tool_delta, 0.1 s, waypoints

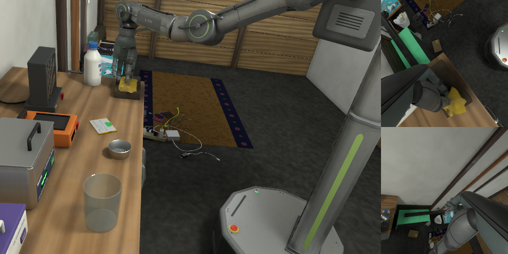R 52 -360 1466, 0 100 0, -87 0 50, 114, tips 18 -13 147, 25 124 148, 5 125 149, -15 125 145, -33 123 122. L -157 511 1183, 7 73 -68, 6 -69 -73, 0, tips 18 -45 149, 24 -62 150, 5 -61 151, -15 -58 145, -32 -60 130. Camera 1365, 8 50 86, 99 -17 0

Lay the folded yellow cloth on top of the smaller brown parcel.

R500500500500500500500t500500500 L498468474501500500501t503468486i499516493m501511494r500500500l500499500
